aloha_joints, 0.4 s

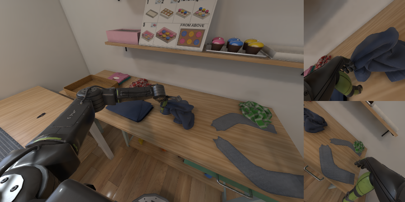R joints 39 131 -45 125 114 -37 6, 317 -453 1085, 0 0 -100, 100 0 0, 96, tips 15 -12 123, 21 106 124, 4 106 125, -13 107 122, -28 104 102. L joints 81 32 -90 87 50 -66 64, 604 125 923, 0 1 -100, -100 0 0, 52, tips 15 -13 124, 21 -80 125, 4 -80 125, -12 -81 122, -28 -83 109. Torso joints 431. Base. Head 20 40. Camera 101 28 1409, 72 26 -64, 34 -94 0
[1.418, 0.555, -1.570, 1.520, 0.864, -1.153, 1.118, 0.54, 0.015, -0.013, 0.124, 0.021, -0.080, 0.125, 0.004, -0.080, 0.125, -0.012, -0.081, 0.122, -0.028, -0.083, 0.109, 0.679, 2.289, -0.782, 2.190, 1.981, -0.652, 0.097, 1.00, 0.015, -0.012, 0.123, 0.021, 0.106, 0.124, 0.004, 0.106, 0.125, -0.013, 0.107, 0.122, -0.028, 0.104, 0.102, 0.431, 0.000, 0.000, 0.000, 0.351, 0.700]

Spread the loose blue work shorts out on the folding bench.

[1.398, 0.554, -1.575, 1.513, 0.845, -1.137, 1.124, 0.54, 0.015, -0.013, 0.124, 0.021, -0.079, 0.125, 0.004, -0.081, 0.126, -0.012, -0.081, 0.122, -0.027, -0.083, 0.109, 0.678, 2.289, -0.782, 2.190, 1.981, -0.653, 0.097, 1.00, 0.015, -0.012, 0.123, 0.021, 0.106, 0.124, 0.004, 0.106, 0.125, -0.013, 0.107, 0.122, -0.028, 0.104, 0.102, 0.431, 0.000, 0.000, 0.000, 0.350, 0.700]
